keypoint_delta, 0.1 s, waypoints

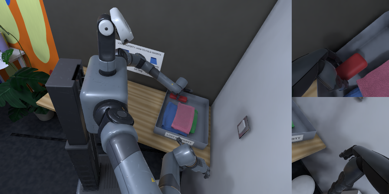R 344 772 314, 0 100 0, 100 0 3, 96, tips 17 -13 122, 29 102 125, 6 107 125, -18 107 121. L 398 874 968, -3 100 -8, -32 -9 -94, 46, tips 17 -14 123, 26 -77 124, 6 -77 125, -15 -77 121. Base. Camera 954, 9 69 72, 99 -14 0

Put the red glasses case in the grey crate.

R500500500t500500500i501504499m500500500r501500500 L500508501505501511495499485t500487498i499508499m500505499r500502500 B500500500
